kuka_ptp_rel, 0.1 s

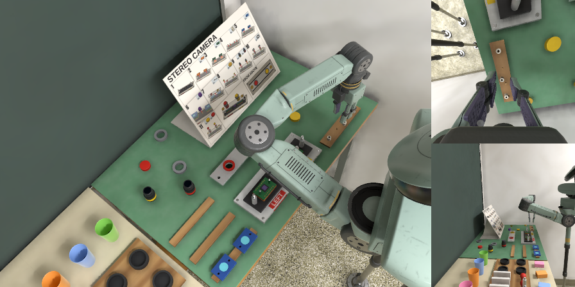R joints 7 110 78 115 67 92 -6, 380 -389 916, 0 1 -100, 88 -48 0, 28. Torso joints 589. Base. Camera 323 447 2007, 30 -45 -84, -91 -40 -11

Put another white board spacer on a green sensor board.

PTP_REL {A1 1.45, A2 -0.10, A3 1.52, A4 -0.19, A5 0.95, A6 -1.00, A7 -1.81}
